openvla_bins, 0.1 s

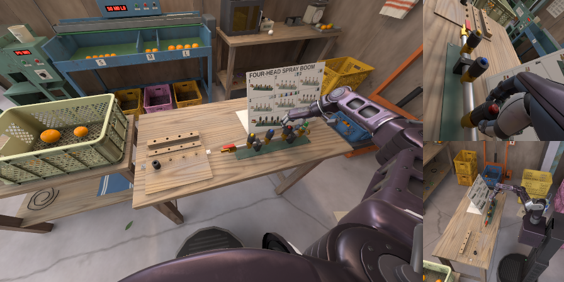R 347 -58 632, 0 61 79, -92 -32 24, 26, tips 13 19 105, 20 58 106, 5 58 105, -8 34 56, -18 32 50. Base. Head -9 52. Camera 567, 0 -61 -79

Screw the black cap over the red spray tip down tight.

128 128 128 128 140 145 34 128 129 127 127 126 128 128 128 128 128 128 128 128 128 128 128 128 128 128 128
